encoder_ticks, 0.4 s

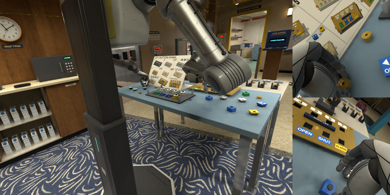R joints 6 38 -46 119 -5 -80 73, 490 -243 915, 0 1 -100, 96 -29 0, 44, tips 14 21 134, 26 80 135, 7 81 135, -11 43 72. L joints 4 62 -41 106 41 -31 13, 496 388 866, 0 0 -100, -87 50 0, 17, tips 16 -32 134, 26 -66 135, 7 -66 135, -11 -46 60. Torso joints 918. Base. Camera -352 -622 1196, 61 72 -33, 74 -66 -9
2112,2479,1529,3398,1989,1132,2875,44,14,21,134,26,80,135,7,81,135,-11,43,72,2091,2748,1581,3252,2515,1693,2193,17,16,-32,134,26,-66,135,7,-66,135,-11,-46,60,918,0,0,2048

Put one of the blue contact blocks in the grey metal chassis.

2100,2461,1516,3340,1960,1184,2887,36,15,26,134,26,76,135,7,75,135,-11,43,72,2091,2748,1581,3253,2515,1693,2193,3,11,-52,127,24,-55,131,6,-59,132,-11,-46,60,918,0,0,2048
